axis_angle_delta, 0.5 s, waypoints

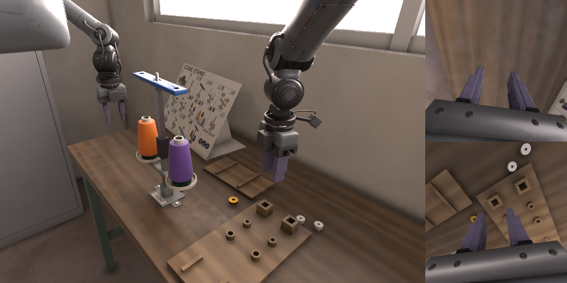R 461 -228 147, 0 0 -100, -28 -96 0, 36. L 282 382 131, 0 0 -100, 99 -13 0, 42. Base. Camera -9 -592 528, 54 70 -46, 80 -61 1

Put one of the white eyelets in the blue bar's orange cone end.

right position: 4.9 -6.9 -10.1; rotation: 0.01 0.00 1.00 20.4
left position: 0.0 0.0 0.0; rotation: 0.69 0.19 0.70 0.2; gripper: 4.3
base: 0.0 0.0 0.0
